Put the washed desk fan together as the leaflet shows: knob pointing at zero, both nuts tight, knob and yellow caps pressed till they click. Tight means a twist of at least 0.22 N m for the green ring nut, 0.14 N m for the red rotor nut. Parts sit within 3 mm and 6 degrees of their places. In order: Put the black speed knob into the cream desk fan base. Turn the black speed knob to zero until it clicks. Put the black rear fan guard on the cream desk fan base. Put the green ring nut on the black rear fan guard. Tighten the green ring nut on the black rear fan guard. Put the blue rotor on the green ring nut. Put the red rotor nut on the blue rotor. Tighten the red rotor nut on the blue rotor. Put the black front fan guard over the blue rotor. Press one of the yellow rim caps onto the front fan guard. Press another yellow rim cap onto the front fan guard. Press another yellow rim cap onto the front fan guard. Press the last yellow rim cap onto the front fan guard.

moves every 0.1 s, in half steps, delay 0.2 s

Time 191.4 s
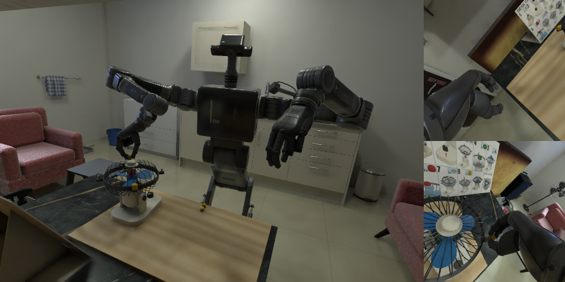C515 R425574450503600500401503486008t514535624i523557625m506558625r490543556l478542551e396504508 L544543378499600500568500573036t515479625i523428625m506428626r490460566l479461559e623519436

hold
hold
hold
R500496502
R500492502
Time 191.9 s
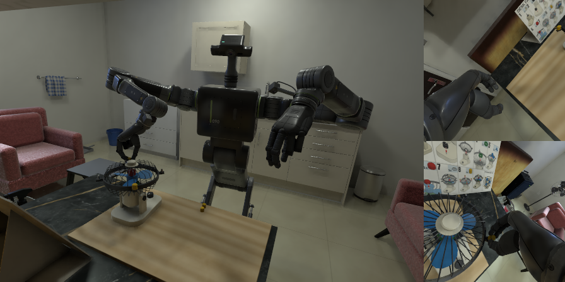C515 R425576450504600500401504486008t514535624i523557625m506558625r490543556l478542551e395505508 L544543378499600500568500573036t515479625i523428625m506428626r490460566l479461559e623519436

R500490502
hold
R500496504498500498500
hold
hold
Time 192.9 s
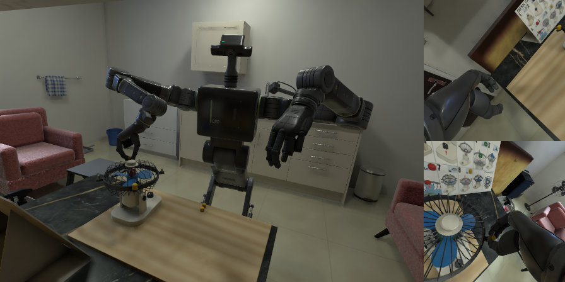C515 R425575450505600500401505486008t514535624i523557625m506558625r490543556l478542551e395505509 L544543378499600500568500573036t515479625i523428625m506428626r490460566l479461559e623519436

hold
hold
hold
R500502502t501515495i499492497m500494497
R500508502t503524490i498488495m500489495l500500501
R500512502t504528487i497486494m500487493
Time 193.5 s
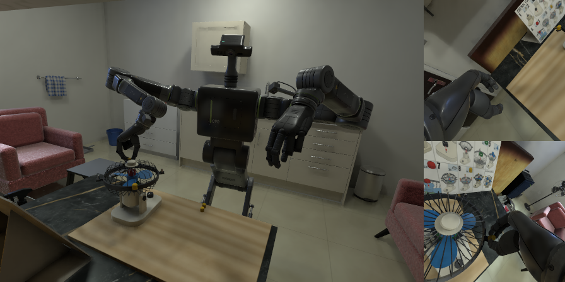C515 R425576450505600501401505486008t514535624i523557625m506558625r490543556l478542551e395505508 L544543378499600500568500573036t515479625i523428625m506428626r490460566l479461559e623519436

R500514502t504528487i497485494m499486493
R500514502t504527488
R500512502l501500499
R500512502502500500500
hold
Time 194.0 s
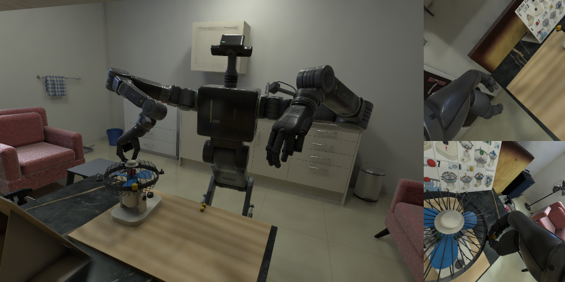C515 R425579450504600500401504486005t513537623i523556625m505557625r490543556l478542551e395506508 L544543378499600500568500573036t515479625i523428625m506428626r490460566l479461559e623519436

R498506502
R498500502
R500496502
R500492502
R500492502
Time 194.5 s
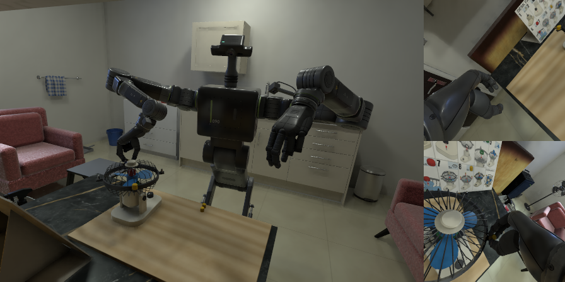C515 R425579450504600501401504486005t513537623i524555625m505557625r490543556l478542551e395506507 L544543378499600500568500573036t515479625i523428625m506428626r490460566l479461559e623519436

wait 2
R498494502500498500500t503514495i498492497m501493497
R498494502500496500500t500499500i500499500m500499500
Ri500501500m500501500
R500494502500496500500t500499500i500502500m499502500
R500492502t500500499i500502499m500502499
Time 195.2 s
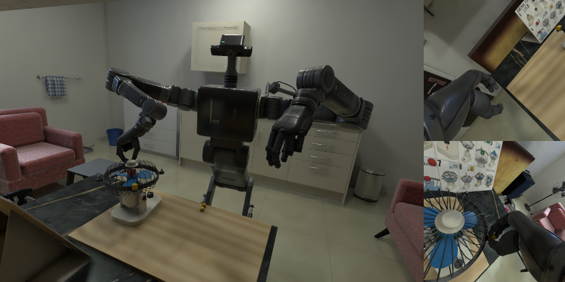C515 R425578450504600502401505485007t513535624i524556625m505558625r490543556l478542551e395506508 L544543378499600500568500573036t515479625i523428625m506428626r490460566l479461559e623519436

R500486502t500499499i500502499m500503499
R500474502t501496500i500505500m501505500r500499502l500499503
R500462502i500505501m501504501r500498506
R502470502t502497501r500499505l501498506e502482506
Rm501501500l500499503
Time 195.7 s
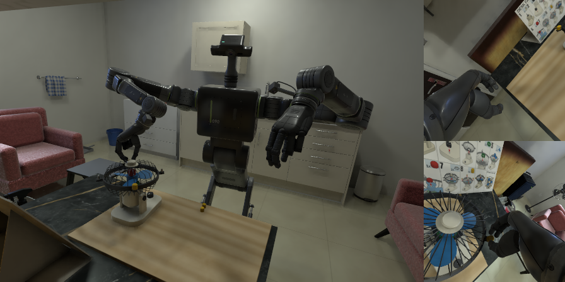C515 R425575450504600502402505483014t513532623i524560625m505562625r490542556l478541551e395505509 L544543378499600500568500573036t515479625i523428625m506428626r490460566l479461559e623519436

Ri500501500r500500502
Rr500500502l500500502
hold
R502490504498496500500t500497500i500503500m500503500r500500502
R510472503498490500500r500500502l500500502
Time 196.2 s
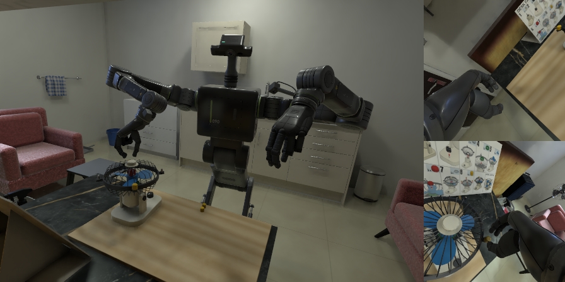C515 R425572450504600502402505483020t515529624i524564625m506564625r490541562l478540556e395503510 L544543378499600500568500573036t515479625i523428625m506428626r490460566l479461559e623519436

R522468501500478500500
R536480498500462500500r500499501l501500501
R550494497498450500500r500499501
R556498496498444500500e500496502
R558498496498440500500e500494504
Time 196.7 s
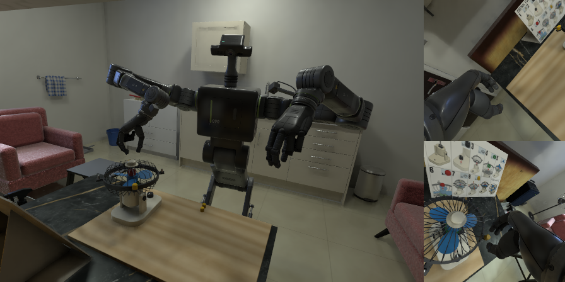C515 R429567450504600502405504468026t515526624i524567625m506567625r490541565l478539559e395502511 L544543378499600500568500573036t515479625i523428625m506428626r490460566l479461559e623519436

R560498496498438498500e498498506
R560498498498438498500e498500506
R560496498498436498500
R560498496498436500500
R560498496498438498500
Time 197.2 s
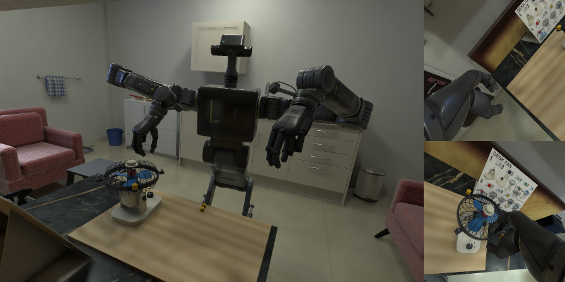C515 R444568449503600502434504425026t515526624i524567625m506567625r490540566l479540559e396501511 L544543378499600500568500573036t515479625i523428625m506428626r490460566l479461559e623519436

R560498496498438498500
R558498496498438498500
R558498498498438498500e506500494
R560498498498438498500
R560504496498438498500
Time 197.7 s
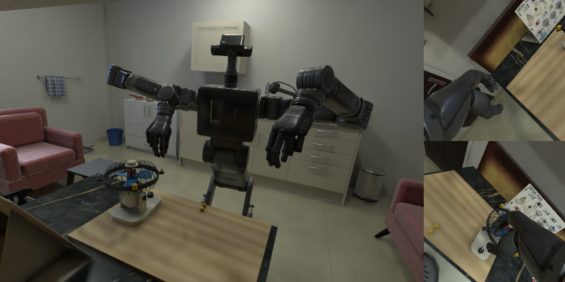C515 R459567447502600503484503401026t515526624i524567625m506567625r490540566l479540559e395503511 L544543378499600500568500573036t515479625i523428625m506428626r490460566l479461559e623519436

R558518496498440498500
R558538496498438500500
R560562496498438500500e517522449
R560582496500438498500
R560594496500438498500
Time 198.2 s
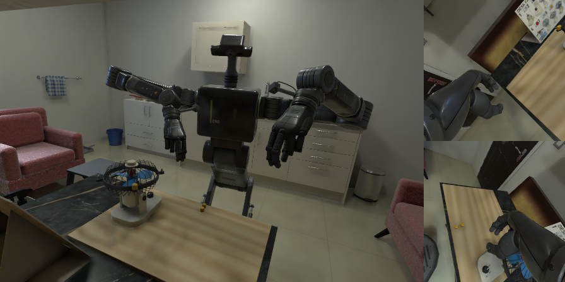C515 R474571446500600502539502408026t515526624i524567625m506567625r490540566l479540559e397504505 L544543378499600500568500573036t515479625i523428625m506428626r490460566l479461559e623519436

R558598498498438498500
R558600498498438498500
R556594498498442498500e555530424
R552588499498446500500e563530426
R542572497498456500500e548532445
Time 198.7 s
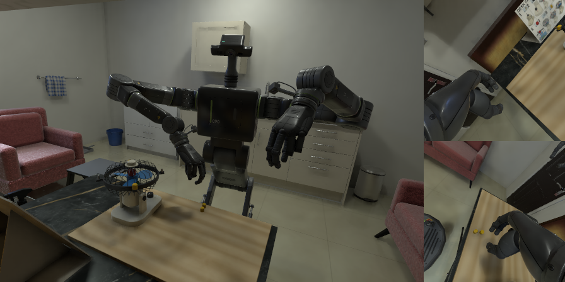C515 R490594444500600501581501442026t515526624i524567625m506567625r490540566l479540559e405514488 L544543378499600500568500573036t515479625i523428625m506428626r490460566l479461559e623519436

R528550498498468498500e532536466
R514526501498482498500
hold
hold
hold
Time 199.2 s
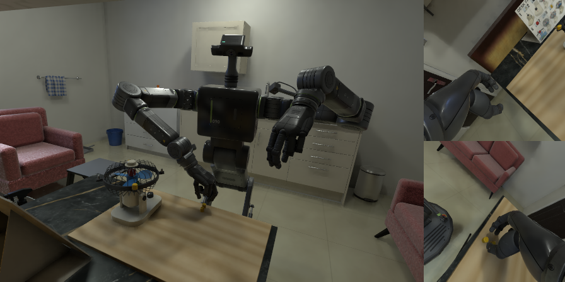C515 R499611443500600500596500473026t515526624i524567625m506567625r490540566l479540559e416521475 L544543378499600500568500573036t515479625i523428625m506428626r490460566l479461559e623519436

hold
R498518502
R498536502
R498538504
R498526502
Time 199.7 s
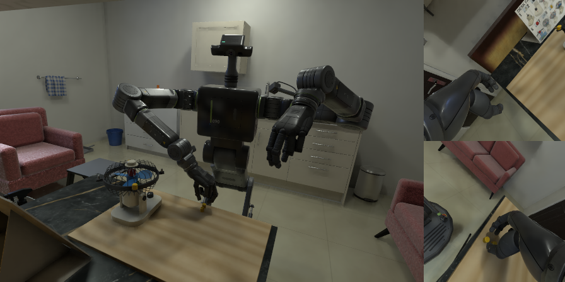C515 R499613444500600500596500473026t515526624i524567625m506567625r490540566l479540559e416522475 L544543378499600500568500573036t515479625i523428625m506428626r490460566l479461559e623519436

R498512502
hold
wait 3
Rt500504500i500495500m500495500
hold
Rt500504500i500495500m500495500
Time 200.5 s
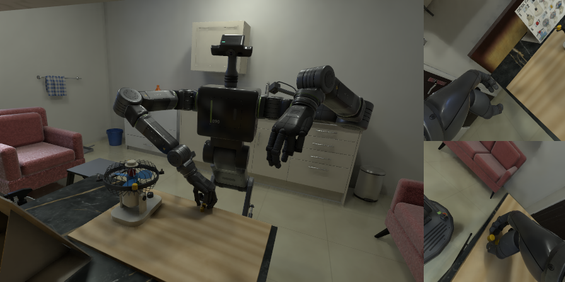C515 R499618444500600500596500473026t515526624i524567625m506567625r490540566l479540559e417526474 L544543378499600500568500573036t515479625i523428625m506428626r490460566l479461559e623519436

Rt500504500i500495500m500495500
Ri500495500m500495500
Rt500504500i500494500m500495500
Rt500504500i500494500m500495500
Rt500499500i499500500m500495500
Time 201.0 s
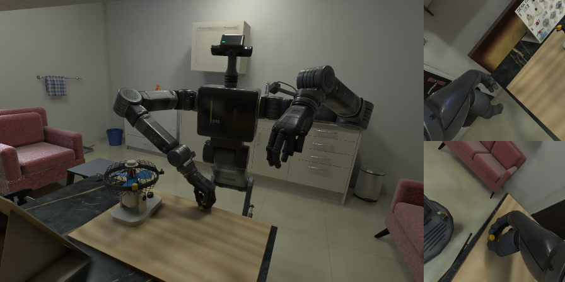C515 R499618444500600500596500473013t515532624i524559626m506559625r490540566l479540559e417526474 L544543378499600500568500573036t515479625i523428625m506428626r490460566l479461559e623519436

Rt500502499i499497499m500499499
Rt501508497i499495498m500498498r500500499l500500499
Rt501512497i499494498m500498498r500500497l500500497
hold
R500496502t501509498m500497499r500500497
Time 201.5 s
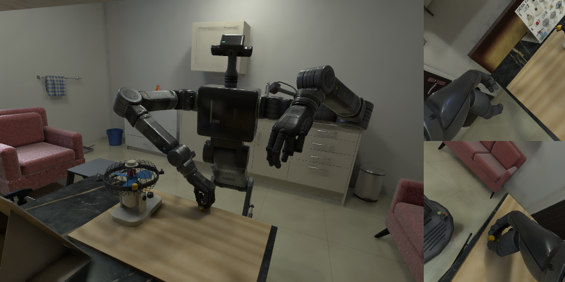C515 R499618444500600500596500473009t515532624i524557626m506556625r490540566l479540559e417526474 L544543378499600500568500573036t515479625i523428625m506428626r490460566l479461559e623519436

R500488502r500500497l501501498
R498474502m500496498l501501498
R494458502t501509497i499494498r500500497l501501498
R488442501500506500500t501510497r500501497l500500498e485458515
R474428498500512500500l500500498e478446526
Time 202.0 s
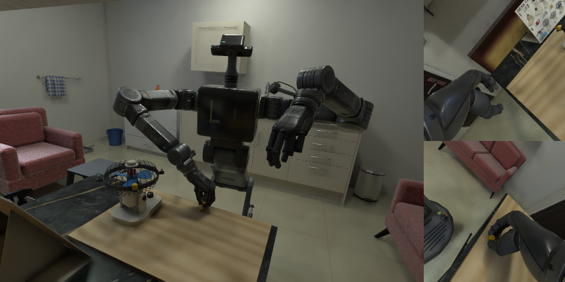C515 R499616444500600500596500473008t515534624i524556626m506556625r490540561l479540555e416525475 L544543378499600500568500573036t515479625i523428625m506428626r490460566l479461559e623519436

R456420495500520500500r500501498l500500498e465444542
R439416492500526500500r500501498e454448559
R429418491500530500500e454450567 Le500500500
R423418489500534500500t501512497i498493498m499495498r499501499l500501499e457452573
R421422489502536500500t501512496r499501499e461458575
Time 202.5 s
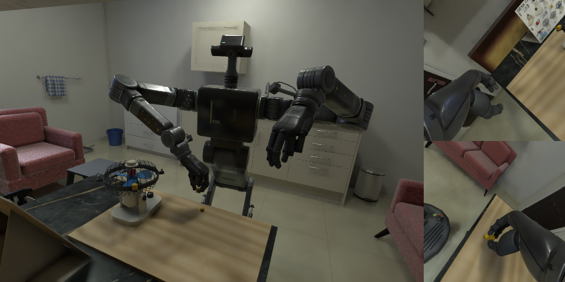C515 R491599442500600500592500461008t515534624i524556626m507556625r490541557l479541552e409513484 L544543378499600500568500573036t515479625i523428625m506428626r490460566l479461559e623520436

R421418487500536500500i498493497
R423422489500534500500r500501499
R425424489500532500500
R433434490502530500500
R445448492502524502500
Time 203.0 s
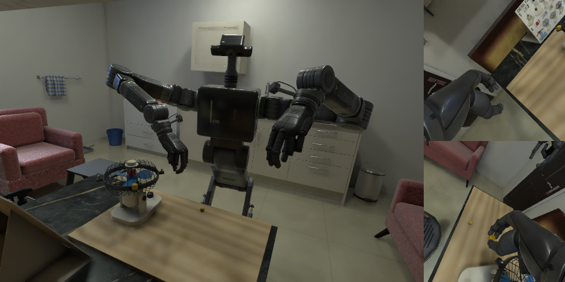C515 R471578439500600500576499435007t515534624i524556626m506556625r490542556l478542551e398502503 L544543378499600500568500573036t515479625i523428625m506428626r490460566l479461559e623519436

R464474496500516502500
R480506497500508502500
R492522501500504500500e494522498
hold
hold
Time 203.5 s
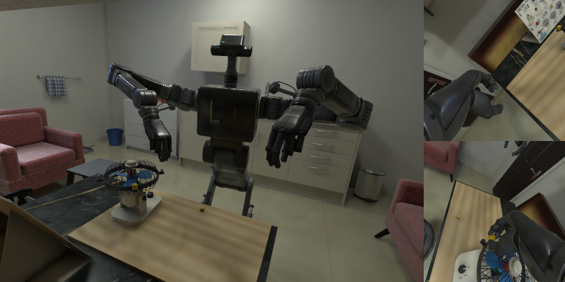C515 R459569437500600500563500422007t515534624i524556625m506556625r490543556l478542551e395501513 L544543378499600500568500573036t515479625i523428625m506428626r490460566l479461559e623519436

R500498502
hold
hold
R500506504496500498500
R498512504494500494500
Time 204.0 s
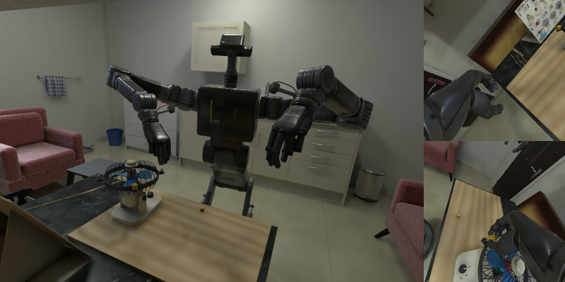C515 R459571437500600500562500422007t515534624i524556625m506556625r490543556l478542551e394503513 L544543378499600500568500573036t515479625i523428625m506428626r490460566l479461559e623519436

R498516506493500492500
R498514506493500492500
R500514504t500511497
R500510502
R500508500
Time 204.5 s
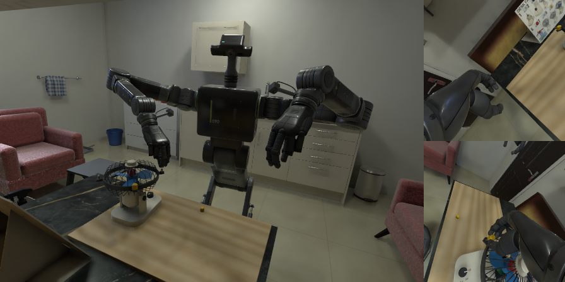C515 R459574437505600496562494422007t515534624i524556625m506556625r490543556l478542551e393507515 L544543378499600500568500573036t515479625i523428625m506428626r490460566l479461559e623519436

R500506502
hold
hold
hold
R500502502t501519493i498490497m500491496r500500501
